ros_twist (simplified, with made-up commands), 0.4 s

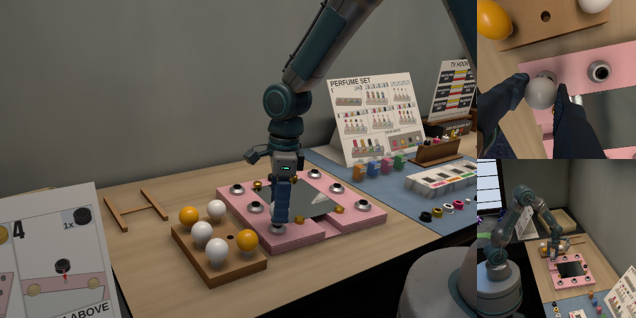R 449 161 76, -1 0 -100, 90 -43 -1, 43. Base. Camera -196 572 514, 83 -40 -39, -42 -91 4

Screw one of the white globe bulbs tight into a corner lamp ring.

twist: {linear: {x: -0.011, y: -0.014, z: 0.000}, angular: {x: -0.01, y: 0.01, z: -0.77}}
gripper: {position: 0.034}
cmd_vel: {linear: {x: 0.000, y: 0.000}, angular: {z: 0.000}}
